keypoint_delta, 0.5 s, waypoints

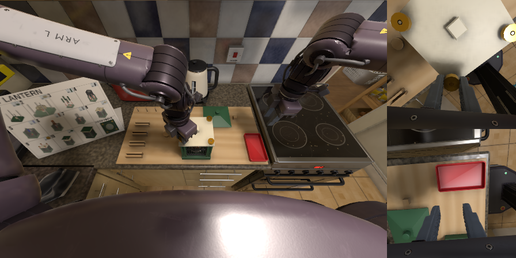R 297 405 308, 0 100 0, 0 0 -100, 34. L -44 421 229, 0 100 0, 71 0 -71, 22. Base. Head 0 57. Camera 629, 0 84 54, 100 0 0

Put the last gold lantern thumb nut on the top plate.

R500500500 L500511500497499502504499496 B500500500 E501500
